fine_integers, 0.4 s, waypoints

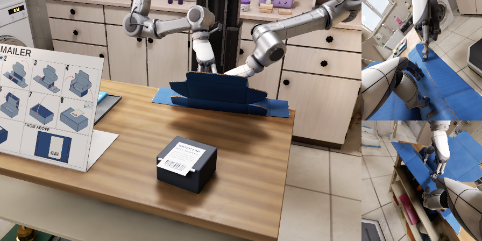R 378 63 829, -13 -7 -99, 87 48 -15, 0, tips 29 90 95, 29 161 97, 5 44 69, -10 43 72. L 525 185 819, 14 -1 -99, -6 100 -2, 57, tips 13 -15 134, 25 -89 135, 7 -87 135, -11 -43 71. Base. Camera 1655 338 1410, -82 -24 -51, -29 96 1
37782,6259,82902,-15567,-26356,1925,0,2862,8988,9476,2880,16076,9715,539,4382,6940,-1045,4341,7179,52532,18533,81922,-890,30011,-255,5676,1273,-1481,13378,2498,-8857,13539,726,-8697,13494,-1114,-4299,7120,0,0,0

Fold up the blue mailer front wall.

33621,6439,81251,-16524,-27079,-800,0,2827,9080,9431,2971,16300,9428,629,4272,6992,-1085,4276,7236,52260,18689,81111,-802,30083,79,5747,1288,-1486,13382,2831,-8946,13548,728,-8711,13498,-1114,-4300,7113,8,16,0
